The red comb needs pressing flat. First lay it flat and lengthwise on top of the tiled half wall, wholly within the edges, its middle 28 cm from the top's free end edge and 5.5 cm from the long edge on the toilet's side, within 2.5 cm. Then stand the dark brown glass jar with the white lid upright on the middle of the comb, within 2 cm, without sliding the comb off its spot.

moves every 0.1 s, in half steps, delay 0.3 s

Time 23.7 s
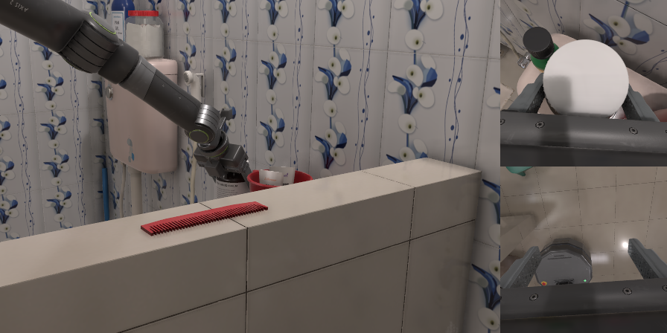C515 R366563269500600500418500442110e320533320 L493602580531577556587500451085e424516520

L465480474501498498500
L452474453501500498500
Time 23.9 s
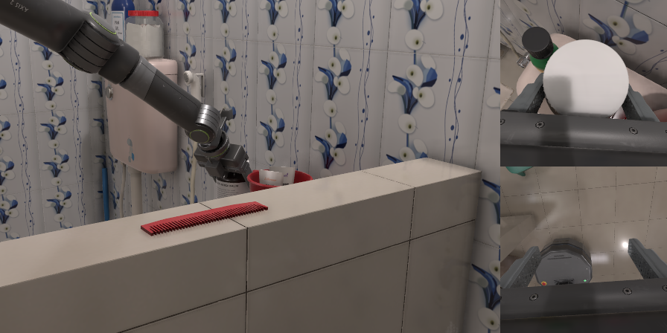C515 R366563269500600500418500443110e320533320 L493602580531577556587500451085e424516520

L447472432500504500500
L457470414500508500500
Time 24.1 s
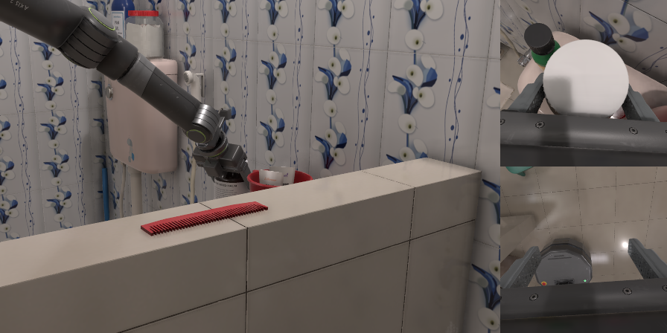C515 R367563269500600500418500442110e320533320 L491601578531577556587500451085e423514522

L472472400500510500500
L488474395500512500500
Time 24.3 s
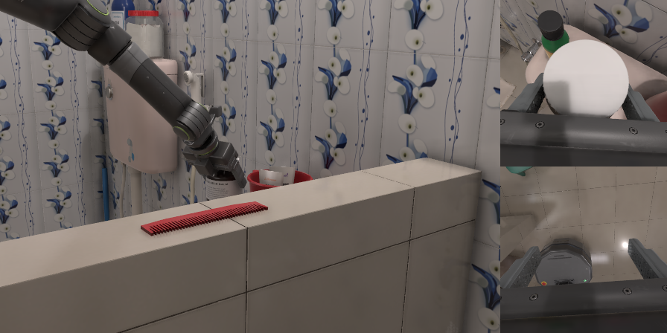C515 R366562270500600500418500442110e320533320 L486598572532576556587500451085e419506527

L499476394500514500500
L503474396500516500500
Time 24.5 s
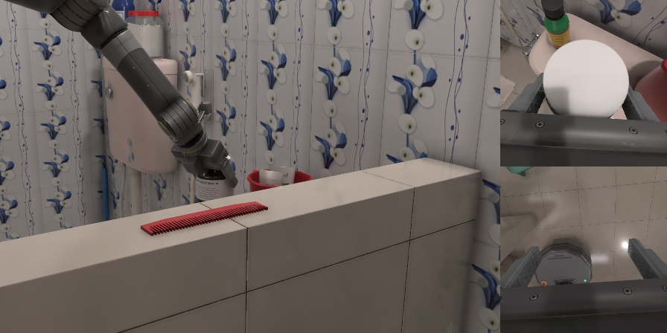C515 R366563269500600500418500443110e320533320 L482595562534576555585500448085e418497531

L505472396500514500500
L507470397500512500500
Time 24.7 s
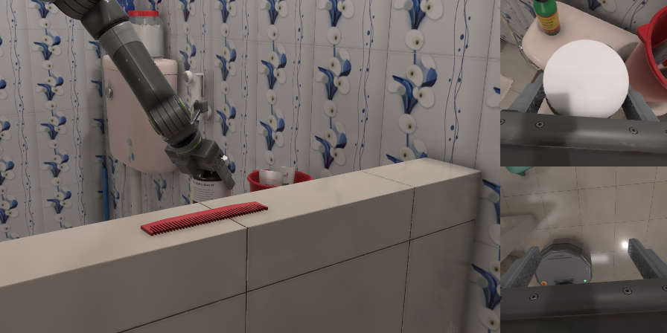C515 R366563269500600500418500442110e320533320 L482593550537576554583500444085e419492531

L507468395500512500500
L505464396500512500500
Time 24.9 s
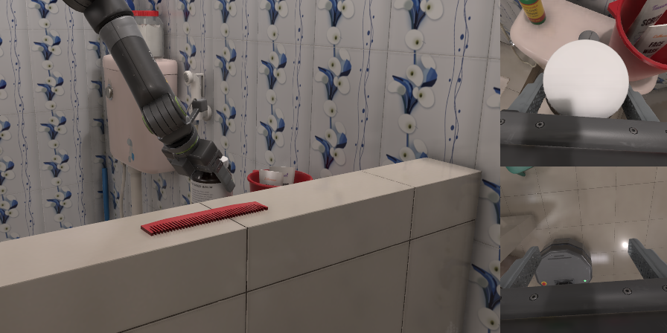C515 R366563269500600500418500442110e320533320 L482590539540576551579500439085e422489530

L504462398498512499500
L501460401498512499500
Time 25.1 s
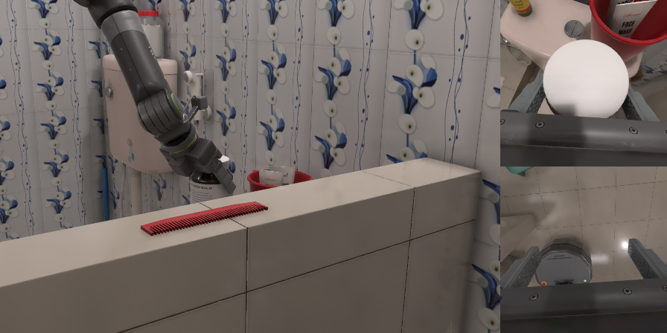C515 R366563269500600500418500442110e320533320 L484587527542576550576500435085e426486528

L499456403500512500500
L497452402500512500500
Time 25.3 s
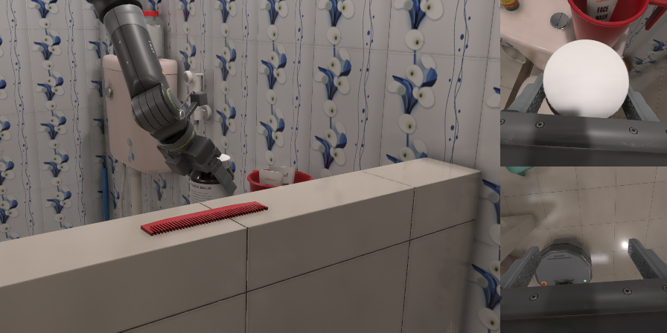C515 R366563269500600500418500442110e320533320 L484583516544576547573500432085e430485526

L494450403500512500500
L493448407500514500500
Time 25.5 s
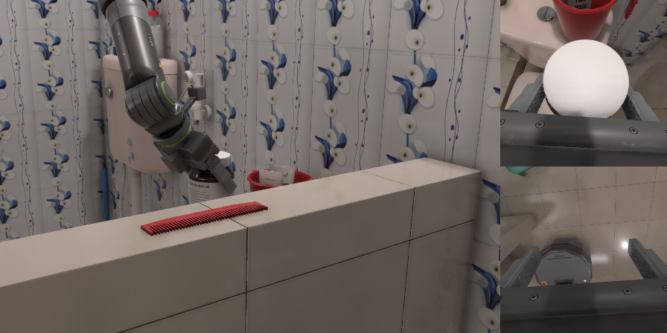C515 R366563269500600500418500442110e320533320 L485579505546577545570500429085e433483523

L492444409500516500500
L492440409501518498500
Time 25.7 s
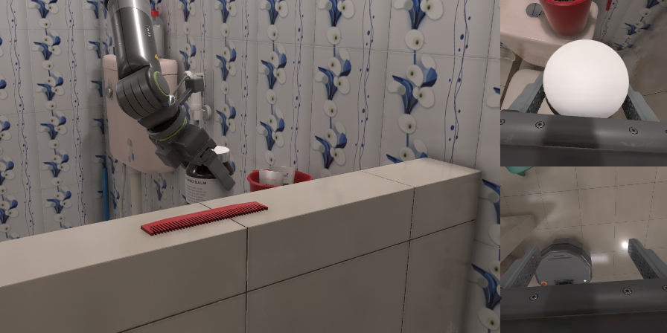C515 R366563269500600500418500442110e320533320 L485574494548577543567500426085e437481520

L492438409499520497500
L493436411498524499500
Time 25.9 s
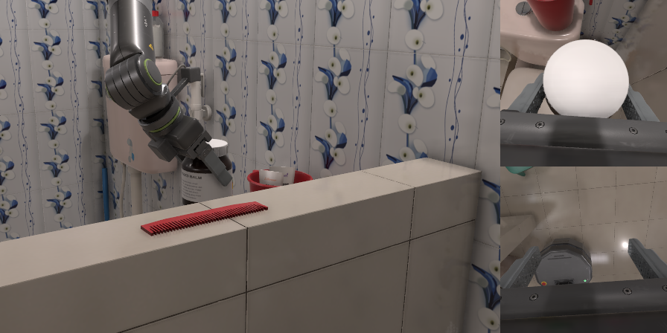C515 R366563269500600500418500442110e320533320 L484569483550577540562501422085e440480517

L495436412500528500500
L497438413500530500500
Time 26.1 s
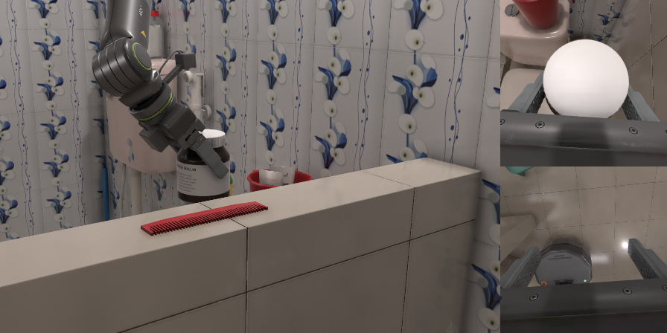C515 R366563269500600500418500442110e320533320 L483562473553576537557501418085e443480514

L501440414499534497500
L504448419499536497500
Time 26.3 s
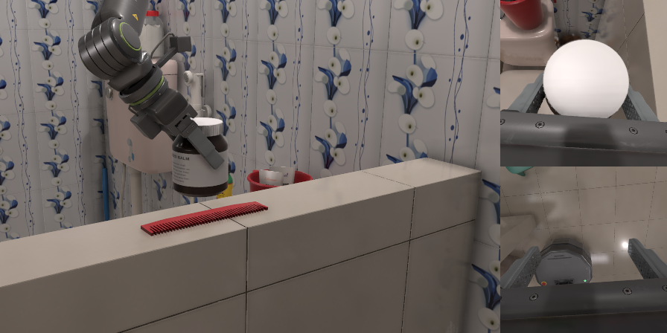C515 R366563269500600500418500442110e320533320 L483555463556577531548500412085e446479511

L504458423500536500500
L507470429500538500500
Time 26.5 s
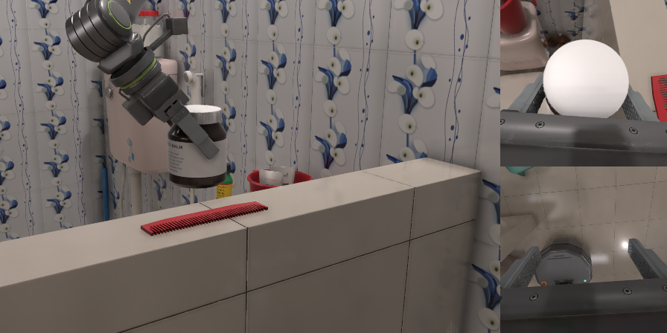C515 R366563269500600500418500442110e320533320 L483549453559577524538500407085e448480509

L508480431499538497500
L509488434499536497500
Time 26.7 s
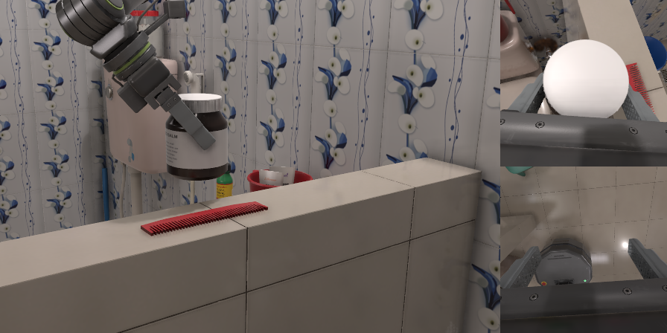C515 R366563269500600500418500442110e320533320 L484544444562577516524500403085e450483507

L509494434500536500500
L511504434500536500500
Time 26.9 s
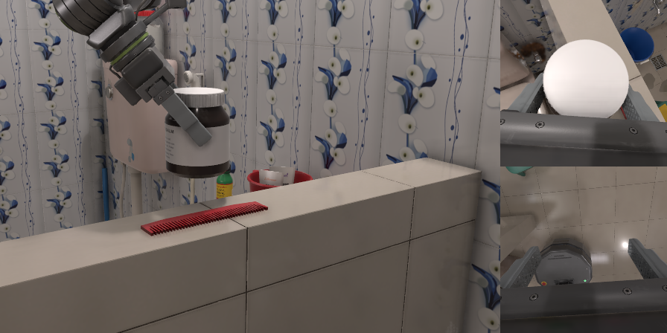C515 R366563269500600500418500442110e320533320 L485542436564577507510501400085e451488505

L511512436498534499500
L506526458498524499500
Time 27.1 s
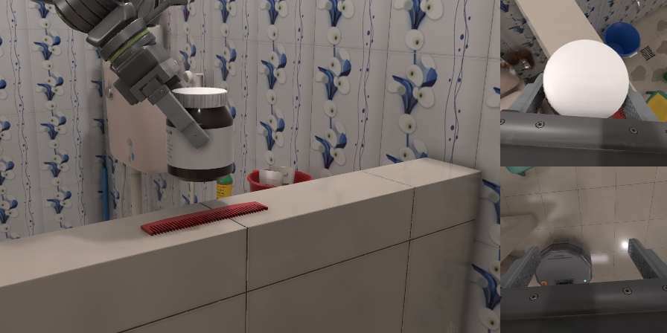C515 R366563269500600500418500442110e320533320 L487541428564577498496500400085e451496503

L499536483
L497530497501502498500
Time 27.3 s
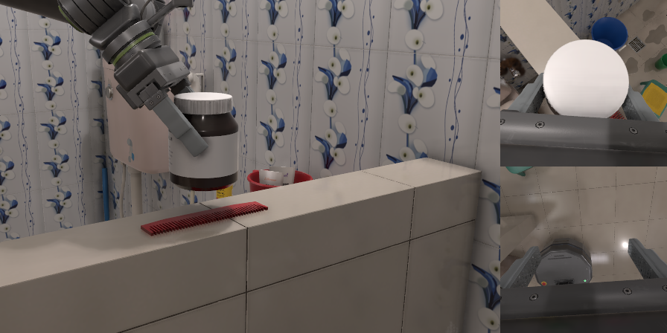C515 R366563269500600500418500442110e320533320 L488542421563577489482500402085e450504500

L495518503
L495508503
